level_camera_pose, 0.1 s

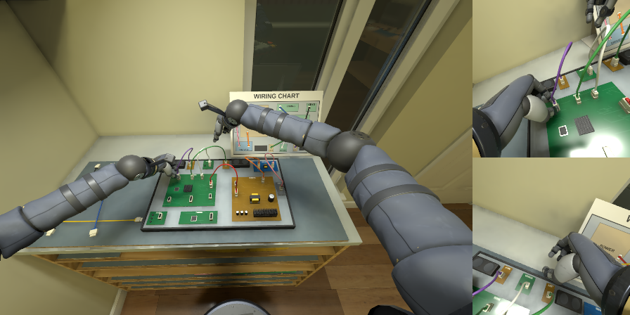R -84 460 575, -38 93 0, -2 0 100, 13, tips 16 27 124, 15 66 125, 6 43 74, -10 40 66, -22 39 60. L -238 553 452, 28 96 9, 14 5 -99, 1, tips 15 -35 124, 16 -57 126, 7 -45 63, -10 -43 56, -22 -42 51. Base. Camera 625, 0 71 70, 100 0 0
R479615394462593500498500600013t500500500i500500500m500500500r500500500l500500500 L440638363528596509514505401001t500500500i500500500m500500500r500500500l500500500 B500500500

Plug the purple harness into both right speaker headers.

Rt500499500m500500499 L440639363528595512513509401000t503471487i505529486
